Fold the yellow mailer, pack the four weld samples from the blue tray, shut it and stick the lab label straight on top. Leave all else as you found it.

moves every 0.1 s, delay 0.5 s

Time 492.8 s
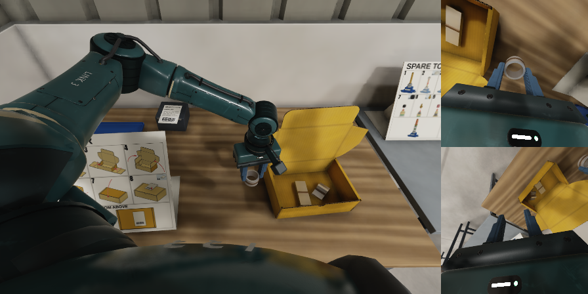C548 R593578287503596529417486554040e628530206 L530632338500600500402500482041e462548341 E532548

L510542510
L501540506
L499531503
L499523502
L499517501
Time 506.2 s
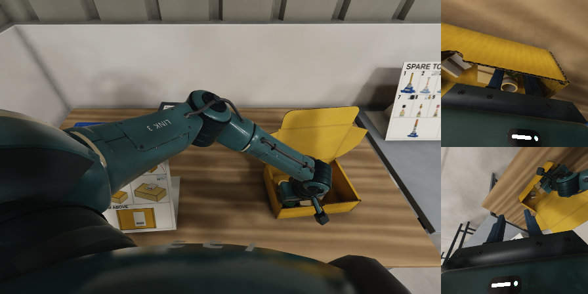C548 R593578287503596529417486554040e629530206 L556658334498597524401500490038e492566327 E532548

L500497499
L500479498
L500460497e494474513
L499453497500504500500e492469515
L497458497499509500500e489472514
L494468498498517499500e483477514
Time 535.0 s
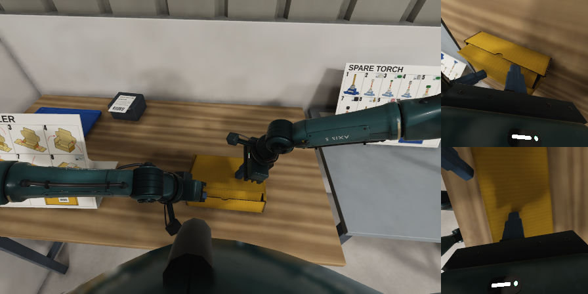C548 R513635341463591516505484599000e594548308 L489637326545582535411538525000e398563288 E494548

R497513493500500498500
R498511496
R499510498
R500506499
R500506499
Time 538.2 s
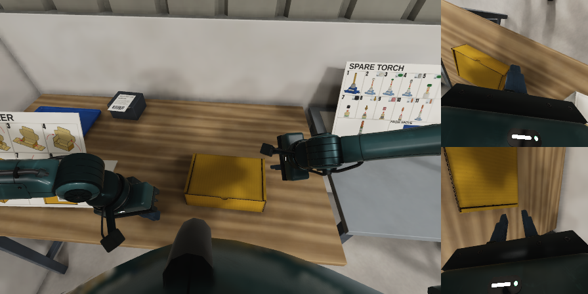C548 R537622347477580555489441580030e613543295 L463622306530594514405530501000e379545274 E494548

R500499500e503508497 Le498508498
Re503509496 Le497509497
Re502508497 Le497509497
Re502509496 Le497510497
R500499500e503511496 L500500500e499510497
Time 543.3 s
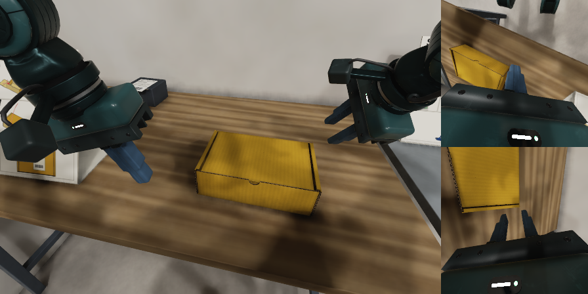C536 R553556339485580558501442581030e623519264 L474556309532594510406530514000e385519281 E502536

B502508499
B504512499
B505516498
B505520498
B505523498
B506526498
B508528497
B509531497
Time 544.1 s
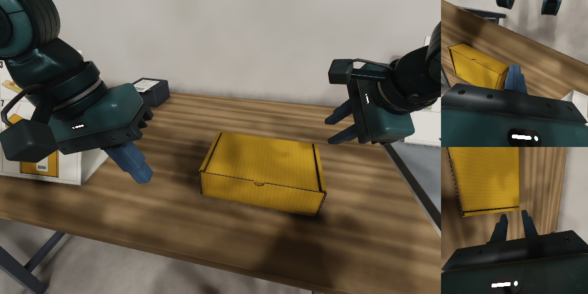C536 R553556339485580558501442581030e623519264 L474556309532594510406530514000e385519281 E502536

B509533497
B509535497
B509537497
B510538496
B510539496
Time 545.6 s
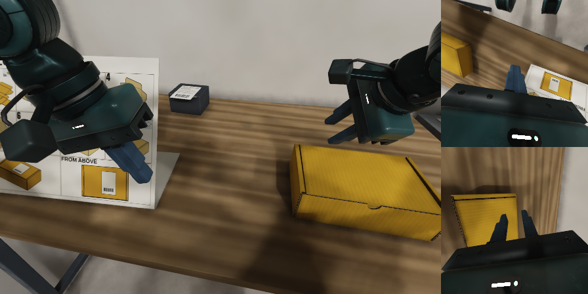C536 R553556339485580558501442581030e622519265 L474556308532594510406530514000e383519282 E502536

B507526498
B506523498
B505520498
B504517498
B503513499
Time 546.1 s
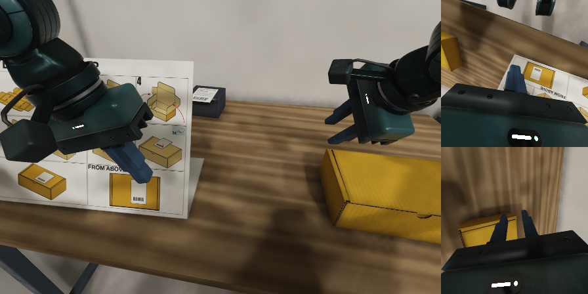C536 R553556339485580558501442581030e624519264 L474556308532594510406530514000e385519281 E502536

B503510499
B502506500
hold
hold
hold
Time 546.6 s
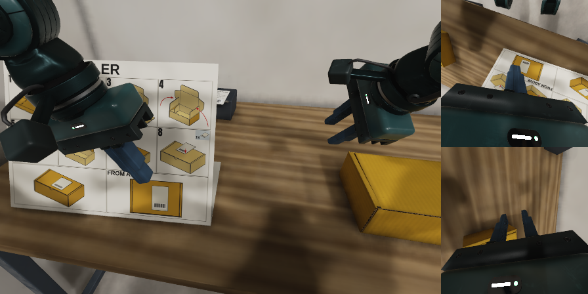C536 R553556339485580558501442581030e623519264 L474556308532594510406530514000e385519281 E502536

hold
R498500503
R492501519504501502500
R484502536508503504500
R480504545509504505500
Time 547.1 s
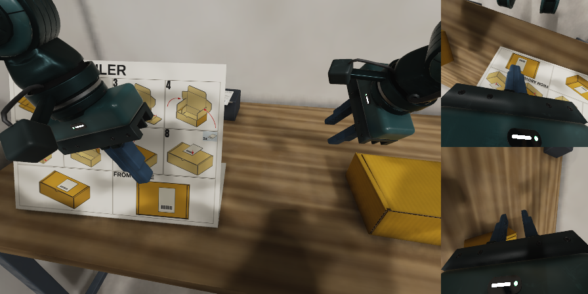C536 R553556339485580558501442581030e623519264 L474556309532594510406530514000e385519281 E502536

R479503546510503505500
R480502546510503505500e479500527
R480502546511503505500e478501526
R479502545511503505500
R477504543510502504500
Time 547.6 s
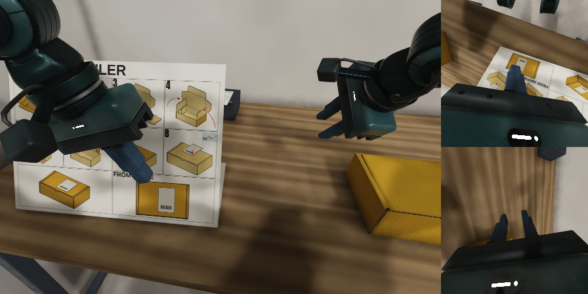C536 R549557349484576564505436577030e619518272 L474556308532594510406530514000e385519281 E502536

R471504539509499503500
R465504535509497502500
R463504533509496502500
R463505532509495502500
R463505532509495502500e467511521
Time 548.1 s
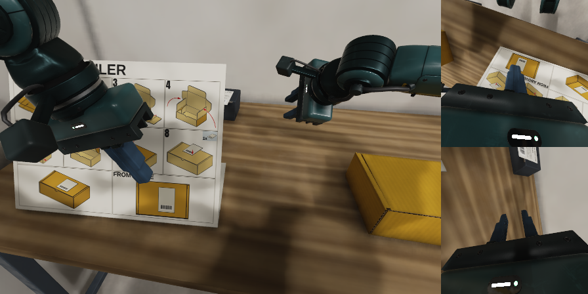C536 R538558372481562576514425564030e607520286 L474556308532594510406530514000e385519281 E502536

R465505530508495502500e468511518
R477503519505497501500e479509511
R492501507
R500499501501500500500
hold
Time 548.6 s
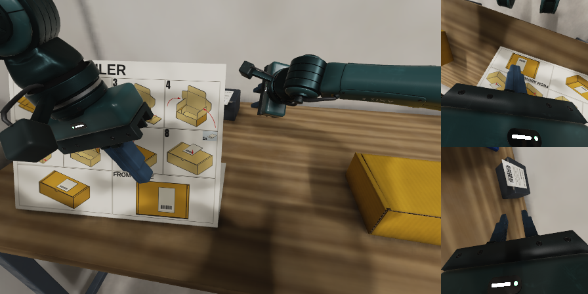C536 R520561390474549583513416553030e591526299 L474556309532594510406530514000e385519281 E502536

R500500500
hold
hold
hold
hold
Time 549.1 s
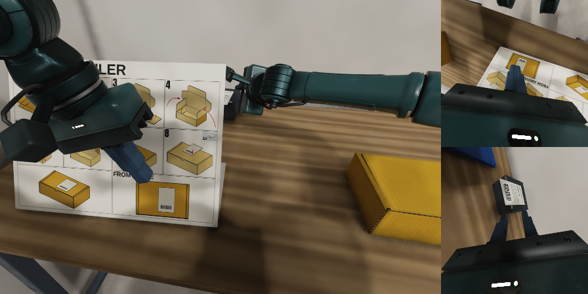C536 R512562397471544585512413549030e585528302 L474556309532594510406530514000e385519281 E502536

hold
R501499500
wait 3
R491509507502499500500
R482518514503498499500
R477522517504498499500
R480518517504499499500
R483516515504499499500
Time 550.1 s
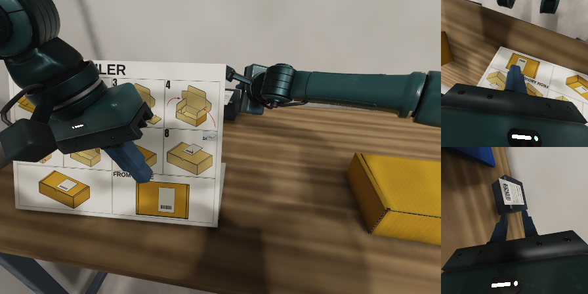C536 R512561397471543585512413548030e586528302 L474556309532594510406530514000e385519281 E502536

R485513515503500499500
R488508515502500500500
R490504515
R493503515501500500500
R494502514
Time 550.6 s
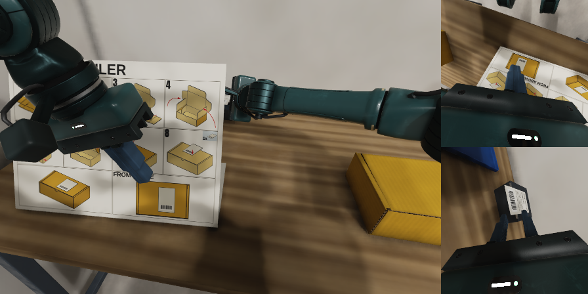C536 R504569403469540586510411544030e576535306 L474556309532594510406530514000e385519281 E502536

R497501509
hold
hold
hold
R498500502500500500470
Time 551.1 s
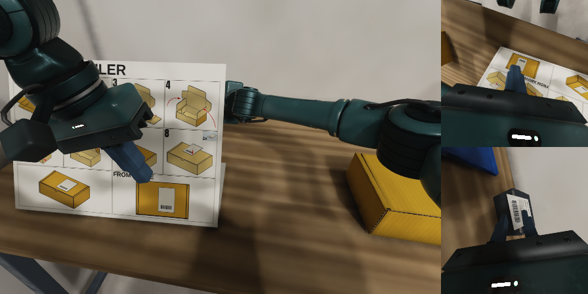C536 R498573412469537588509409541030e563541308 L474556309532594510406530514000e385519281 E502536

R495499503
R496499503
R498498501
R500498500
R500499499
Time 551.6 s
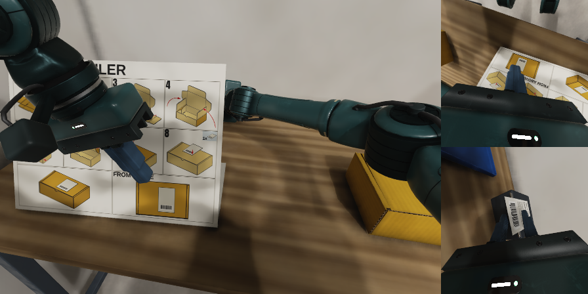C536 R497574414469536588509409541028e561541309 L474556309532594510406530514000e385519281 E502536

hold
hold
hold
R499495497
R499488495
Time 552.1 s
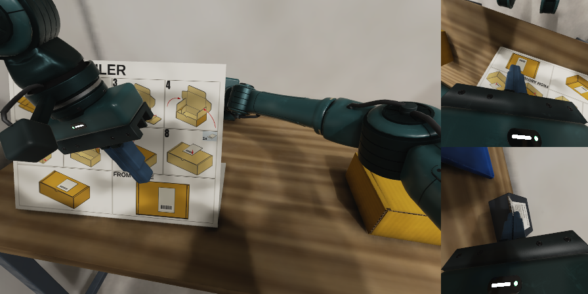C536 R496572415469536588509409540000e560541309 L474556309532594510406530514000e385519281 E502536

R499481493
R501480491e510483498
R507480490e515481497
R514479489
R521480488
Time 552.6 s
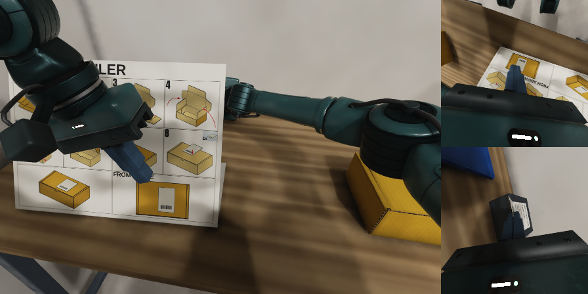C536 R496570414469536588509409541000e561539308 L474556309532594510406530514000e385519281 E502536

R526480486
R531483484
R534484483
R537485482
R536486480
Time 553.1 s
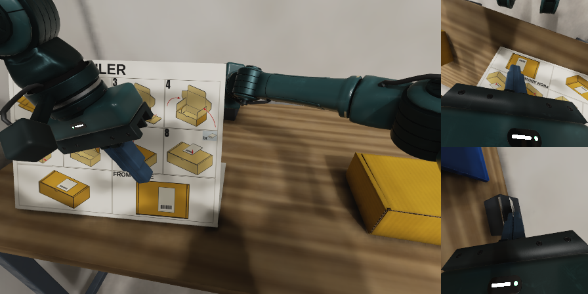C536 R499560409469536588509409541000e567532307 L474556308532594510406530514000e385519281 E502536

R533487474e538489478
R529488466e538489475
R527490461
R526491459
R526491458
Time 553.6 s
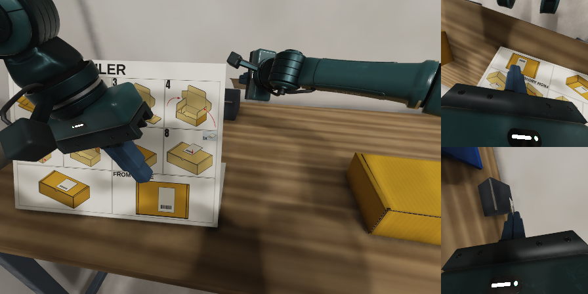C536 R519551399469536588510409541000e590525299 L474556309532594510406530514000e385519281 E502536

R524491461
R515494475
hold
hold
R500501501
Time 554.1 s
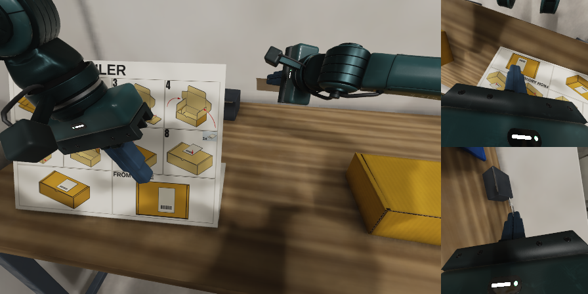C536 R533545379469536588510409541000e610522284 L474556309532594510406530514000e385519281 E502536

hold
hold
B500499499
B499496496
B497491491
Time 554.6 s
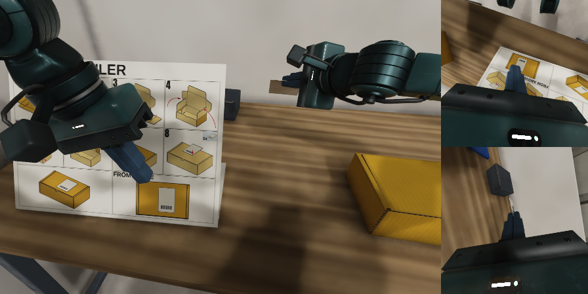C536 R537543372469536588510409541000e615522279 L474556309532594510406530514000e385519281 E502536

B495486485
B493481480
B492477476
B491474473
B489471469
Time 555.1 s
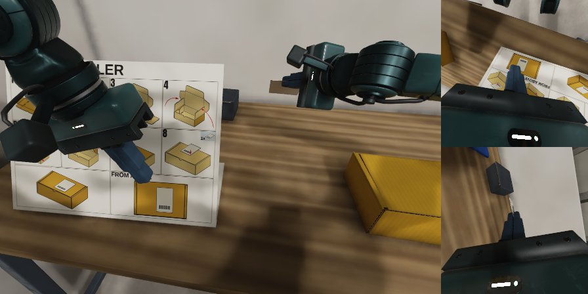C536 R537544372469537588509409541000e615522279 L474556308532594510406530514000e385519281 E502536

B488468466
B487465463
B487464462
B486463460
B486463460
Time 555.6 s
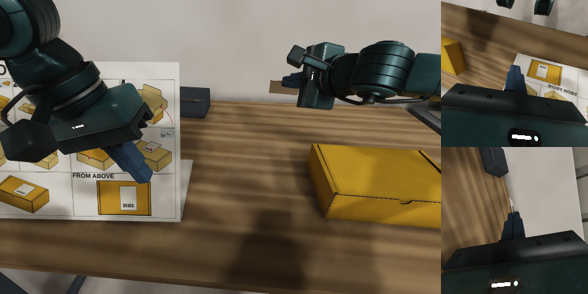C536 R537544372469537588509409541000e615522279 L474556308532594509406530514000e385519281 E502536

B486462460
B486463461
B487464462
B487466463
B489469466
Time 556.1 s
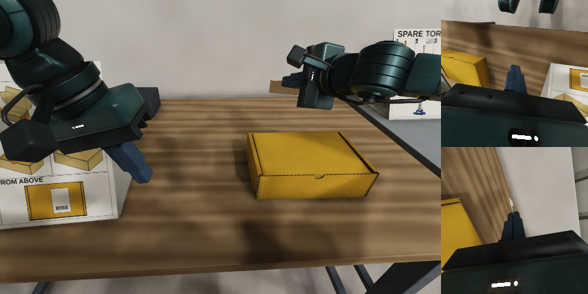C536 R537544372469537588510409541000e612522282 L474556308532594510406530514000e382519280 E502536

B490472470
B491475474
B492478477
B494483482
B496488487
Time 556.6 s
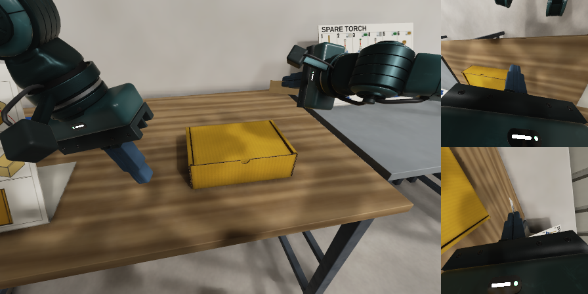C536 R537544372469536588510409541000e615522279 L474556309532594510406530514000e385519281 E502536

B497492492
hold
hold
hold
hold
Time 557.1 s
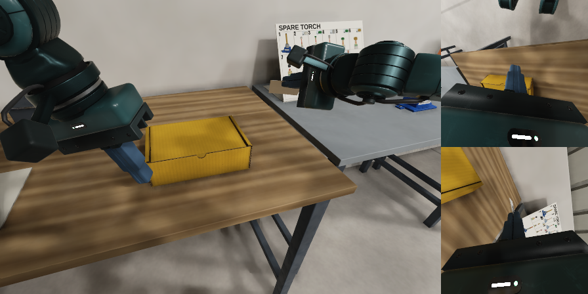C536 R537544372469536588510409541000e615522279 L474556309532594510406530514000e385519281 E502536

hold
R484503496500495500500 L496503519499497497500
R468507493500491500500 L492506539498493494500
R460509492500489500500 L489509549497492493500
R461508491500488500500e487500513 L489508548498492493500
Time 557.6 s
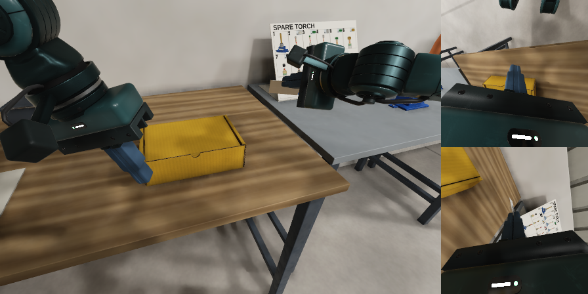C536 R537544372469537588510409541000e615522279 L474556309532594510406530514000e385519281 E502536

R462508491500488500500e486499513 L490508548498492493500
R461508491500488500500e486500513 L489508548498491493500
R461509491500488500500e485502514 L490508549498491493500
R462508490500489500500e484502514 L490507548498492493500
R462508490500489500500e483502514 L490507548498492493500
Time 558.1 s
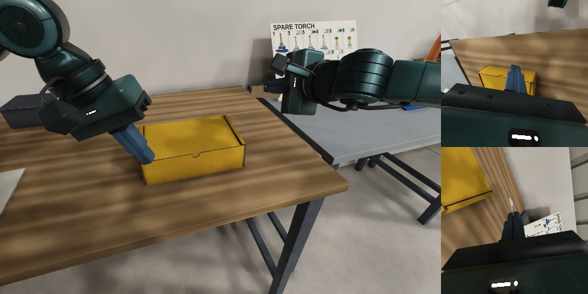C536 R522547369456537582503409542000e611523284 L470559327539591510408539503000e384525283 E502536

R461508491500488500500e481501514 L489507548498492493500
R462509491500488500500e481501513 L490507549498492492500
R465508491500489501500e481500512 L491506546499492493500
R478505494 L494504529499495496500
R492501497500498500500
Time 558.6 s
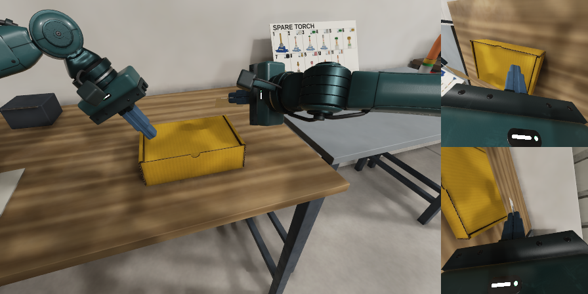C536 R504551364442537572495409542000e604523290 L465563350548587512414549489000e387529287 E502536

L501500501501499500500
hold
hold
hold
hold
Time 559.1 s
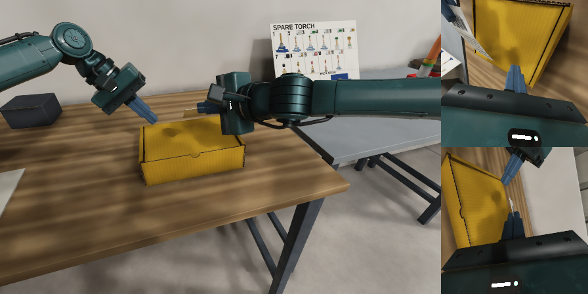C536 R488555360431537562489409541000e595524296 L460567370555582515421557477000e395533295 E502536

R495504502500498500500
R491510504500496500500
R493517503
R498520501
R501520497
R503518493
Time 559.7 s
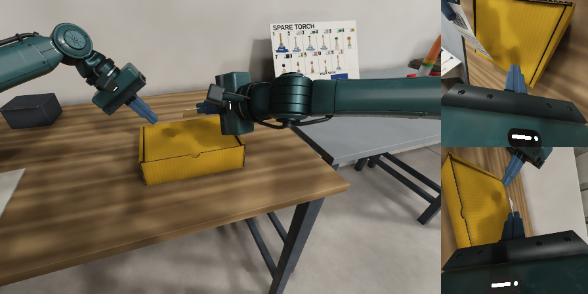C536 R487555361430537561488409541000e594524297 L460567370555582516421557477000e394533295 E502536

R503517492
R503515493 L501500500
R502512494 L507500502
R501507497 L514501505
R500503498 L519501506
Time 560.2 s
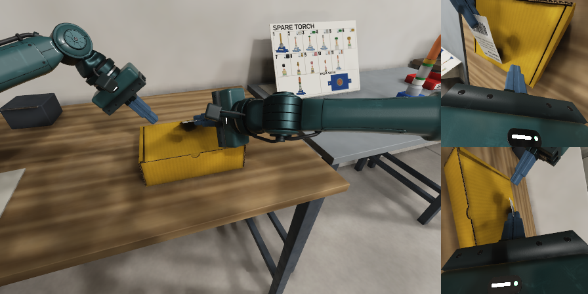C536 R486565360428537559487409540000e594532299 L460567370555582516421557477000e394533295 E502536

R500501499 L520501507
R500501499 L520501507
R501502499 L520502507e514496508
R501502499 L520502507
R501502499 L520501506500499500500
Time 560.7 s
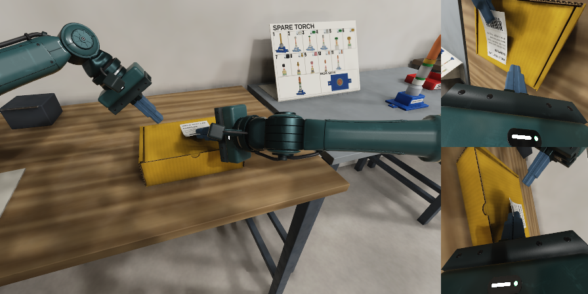C536 R487570357428537559487409540000e596538298 L465567371555582516421557477000e398533297 E502536

R500502500 L520501506
R500502500 L520501507
R500502499 L520502507
L519504506
R500501499 L512511504
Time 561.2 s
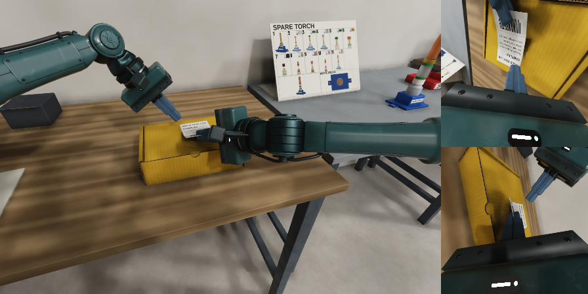C536 R487570357428537559487409540000e596538298 L475567375555582516421557477000e404531301 E502536

L504518502
L500518500
L499514499
hold
L499509500
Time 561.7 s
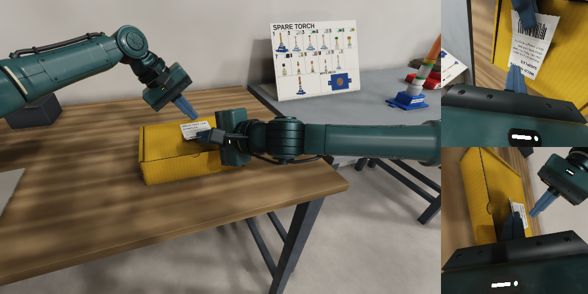C536 R487571357428537559487409540000e597539298 L485570378555582516421557477000e413532306 E502536

hold
hold
R500499499500500500512
R500497499
R500496500
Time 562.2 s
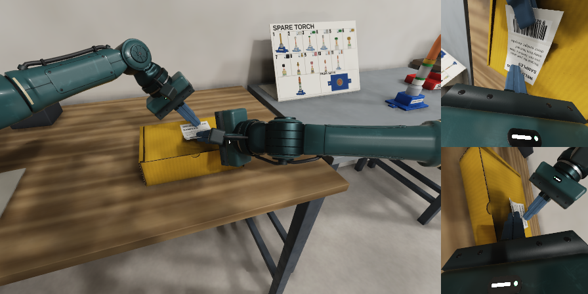C536 R487571357428537559487409540000e597540298 L486574378556581517422558477000e412535306 E502536

R501497501
hold
R501500499
R505499492
R511497484e514496491
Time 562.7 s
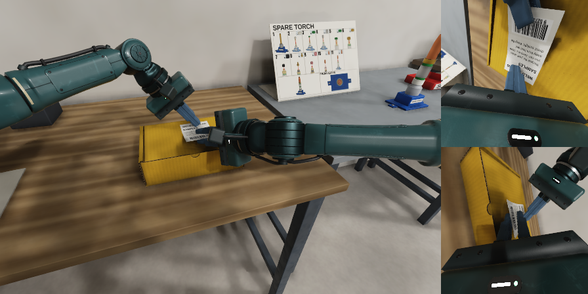C536 R487570357428536560487409540012e597539298 L485574378556581517422558477000e412535307 E502536

R519493479 L500506500
R525489479 L500501500
R530484479 L500495500e502494500
R531483480 L500490500e502492500
R520488487 L500490500e501493499
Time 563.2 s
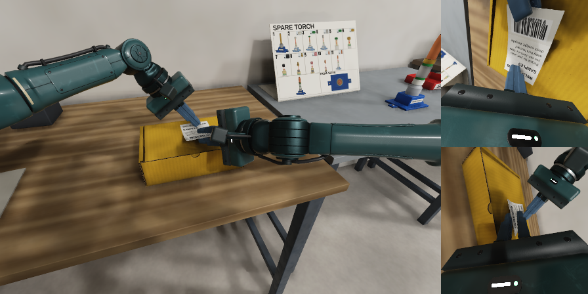C536 R490569353428537559487409540012e600538296 L485574378556581517422558477000e412535307 E502536

R508496495
L499500500
hold
hold
hold
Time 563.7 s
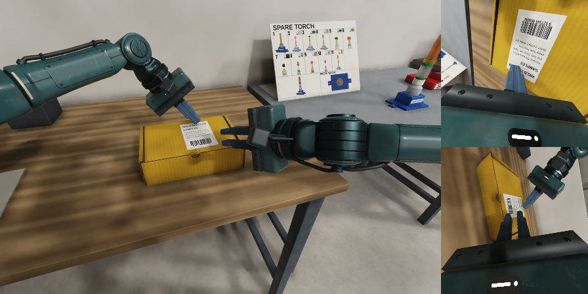C536 R503562343429536560487409540012e613533284 L486571378555582517421557477000e413533307 E502536

R499501501
hold
hold
hold
R513495504496499499540 L502500494
R524490507492499498540e506458481 L504500488
